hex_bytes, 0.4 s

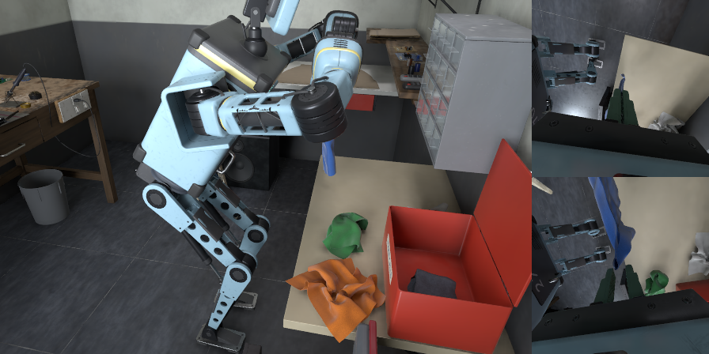R 173 399 1069, -6 99 15, 97 9 -22, 20. L 227 396 1291, -9 99 -7, 97 7 -23, 2. Base. Camera 672, 0 49 87, 100 0 0

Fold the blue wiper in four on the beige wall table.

6CA8B583679FAD37DF8B976C89A6FA74971C7FFFFF800800800
